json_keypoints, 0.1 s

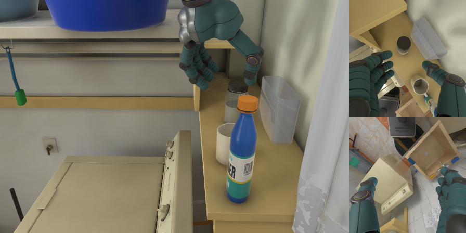R 639 107 233, 0 0 -100, 0 100 0, 202, tips 0 -119 232, 37 116 235, 0 116 235, -37 116 235. L 211 1116 187, 0 49 -87, 98 18 11, 98, tips 0 64 232, 37 -61 234, 0 -62 234, -37 -61 234. Camera 659 515 425, -67 60 -44, 67 74 -1
{"right": {"points": [639.1, 106.7, 352.7, 639.3, -4.0, 232.6, 639.6, 217.7, 232.8], "thumb": [0.0, -119.0, 232.1], "index": [36.8, 116.3, 234.7], "middle": [0.0, 116.3, 234.7], "ring": [-36.8, 116.3, 234.7]}, "left": {"points": [210.4, 1056.9, 291.7, 268.5, 1126.9, 193.7, 153.3, 1105.5, 181.0], "thumb": [0.0, 64.4, 231.9], "index": [36.8, -61.4, 234.3], "middle": [0.0, -61.8, 234.3], "ring": [-36.8, -61.5, 234.2]}}

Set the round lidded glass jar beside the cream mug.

{"right": {"points": [639.4, 106.8, 352.7, 639.4, -4.0, 232.6, 639.6, 217.7, 232.7]}, "left": {"points": [200.3, 1068.2, 295.8, 255.0, 1142.8, 199.4, 140.3, 1119.9, 188.1], "thumb": [0.0, 64.4, 231.8], "index": [36.9, -61.6, 234.3], "middle": [0.0, -61.9, 234.4], "ring": [-36.9, -61.9, 234.2]}}
